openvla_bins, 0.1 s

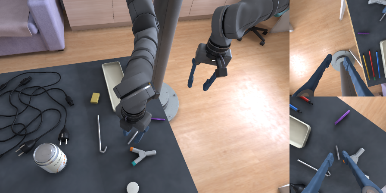R -43 136 608, -7 59 80, 83 48 -28, 30. L 203 -47 647, -7 59 80, -97 -22 7, 42. Camera 608, 8 -59 -80

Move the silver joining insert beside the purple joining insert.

128 130 131 128 129 129 29 128 128 128 128 128 128 86
